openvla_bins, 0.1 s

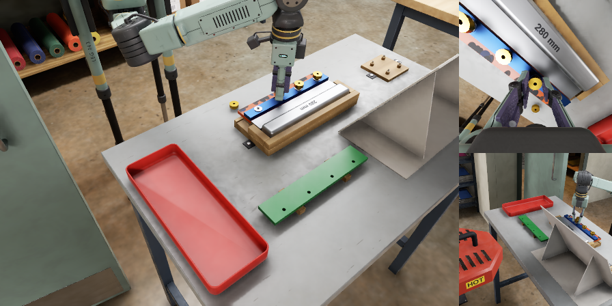R 127 -159 876, 2 69 73, -18 72 -67, 24. Base. Camera 603, -1 -69 -73

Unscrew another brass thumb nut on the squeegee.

128 128 128 128 128 128 72 128 128 128
